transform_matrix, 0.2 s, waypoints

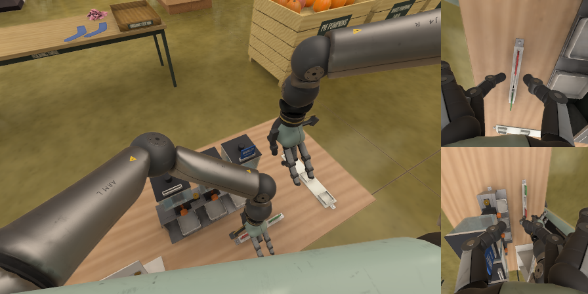R 422 -237 384, -11 -3 -99, -94 -33 11, 28, tips 0 -24 144, 23 102 129, 0 21 146, -23 100 131. L 274 -146 111, -6 -2 -100, 93 37 -6, 30, tips 0 25 145, 23 -103 129, 0 -23 147, -23 -98 133. Base. Camera 128 -14 864, 59 -7 -80, -12 -99 0
right matrix: 0.335 -0.936 -0.109 0.422 -0.942 -0.333 -0.033 -0.237 -0.005 0.114 -0.993 0.384; gripper: 0.028; thumb: 0.000 -0.024 0.144; index: 0.023 0.102 0.129; middle: 0.000 0.021 0.146; ring: -0.023 0.100 0.131
left matrix: -0.374 0.925 -0.062 0.274 0.927 0.374 -0.019 -0.146 0.006 -0.065 -0.998 0.111; gripper: 0.030; thumb: 0.000 0.025 0.145; index: 0.023 -0.103 0.129; middle: 0.000 -0.023 0.147; ring: -0.023 -0.098 0.133
base: 0.000 0.000 0.000

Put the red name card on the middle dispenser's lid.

right matrix: 0.339 -0.938 -0.075 0.382 -0.941 -0.339 -0.016 -0.255 -0.010 0.076 -0.997 0.274; middle: 0.000 0.022 0.146; ring: -0.023 0.104 0.128
left matrix: -0.353 0.934 -0.059 0.275 0.936 0.352 -0.025 -0.146 -0.002 -0.064 -0.998 0.093; thumb: 0.000 0.024 0.145; index: 0.023 -0.102 0.130; ring: -0.023 -0.104 0.127
